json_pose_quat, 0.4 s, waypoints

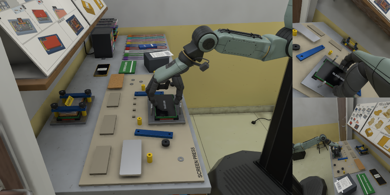R 542 -86 52, 1 -3 -100, 93 -37 2, 61, tips 19 16 149, 30 96 150, 8 97 150, -13 48 80. Base. Camera 853 602 504, -28 -82 -50, -94 34 -3
{"arm": {"position": [0.542, -0.086, 0.052], "rotation": [0.014, 0.828, 0.560, -0.003], "gripper": 0.061, "thumb": [0.019, 0.016, 0.149], "index": [0.030, 0.096, 0.150], "middle": [0.008, 0.097, 0.150], "ring": [-0.013, 0.048, 0.080]}, "base": [0.000, 0.000, 0.000]}

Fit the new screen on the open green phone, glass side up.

{"arm": {"position": [0.553, -0.091, 0.052], "rotation": [0.010, 0.828, 0.560, -0.002], "thumb": [0.019, 0.015, 0.149], "middle": [0.008, 0.096, 0.150]}, "base": [0.000, 0.000, 0.001]}
